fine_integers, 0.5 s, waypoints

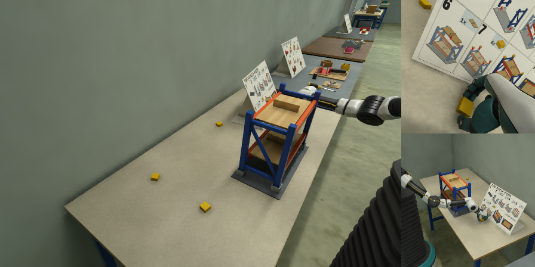R 473 -658 14, 0 0 -100, 92 -39 0, 35, tips 15 23 124, 24 72 125, 6 73 125, -10 40 66, -21 39 60. Base. Camera 509 574 679, 29 -78 -56, -94 -35 0
47277,-65790,1436,-26215,-17269,-23,3458,1519,2281,12400,2359,7195,12507,646,7283,12491,-1001,4002,6628,-2129,3866,5982,0,0,0

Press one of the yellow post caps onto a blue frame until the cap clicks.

47271,-65790,1443,-26216,-17268,-15,2291,1526,2831,12413,2359,6503,12513,644,6460,12512,-1004,4010,6661,-2103,3873,6028,2,-2,-2
